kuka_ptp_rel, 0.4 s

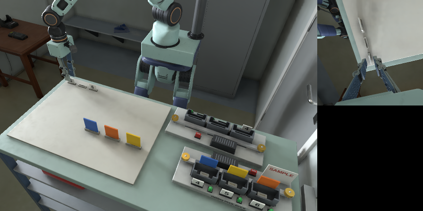R joints 25 38 -30 104 25 45 24, 357 -365 943, 0 0 -100, 100 -3 0, 26. Torso joints 405. Base. Camera 1070 284 1616, -69 -20 -70, -32 95 5

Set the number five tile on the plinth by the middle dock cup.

PTP_REL {A1 -0.20, A2 0.14, A3 0.19, A4 0.46, A5 0.20, A6 -0.59, A7 0.07}
